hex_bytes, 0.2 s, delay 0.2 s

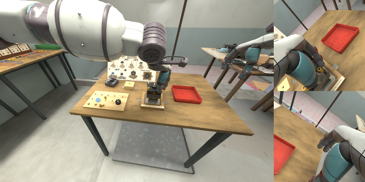R 489 199 427, 0 100 -1, 13 1 99, 90, tips 22 3 153, 34 113 155, 9 113 154. L 124 278 384, 1 100 -1, -52 -1 -86, 15, tips 21 -40 153, 34 -76 154, 9 -76 155. Base. Head 4 38. Camera 419, 0 61 79, 100 0 0

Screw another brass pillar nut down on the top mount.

8008008008008008003DF8008008008008008008008008008117F98018027F52ADDEC800800800800800800800800800800800800800800
